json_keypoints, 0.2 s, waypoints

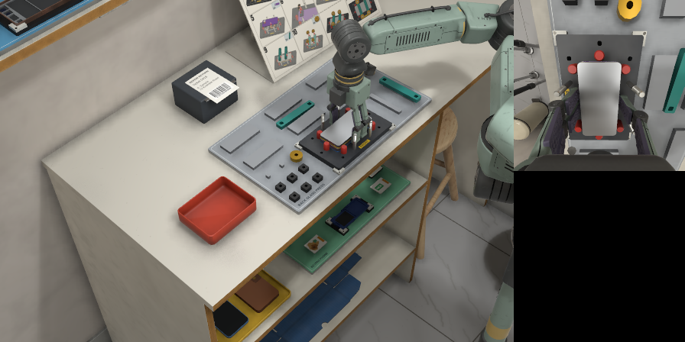R 622 -8 895, 0 0 -100, 100 -1 0, 64. Base. Camera -127 984 2080, 50 -46 -73, -72 -69 -5
{"arm": {"points": [621.6, -7.5, 1015.4, 579.8, -7.7, 895.3, 663.6, -8.3, 895.4]}, "base": [0.0, 0.0, 0.000]}

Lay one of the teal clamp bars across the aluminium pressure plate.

{"arm": {"points": [621.7, -7.3, 1044.8, 579.7, -7.3, 924.8, 663.5, -8.6, 924.8]}}
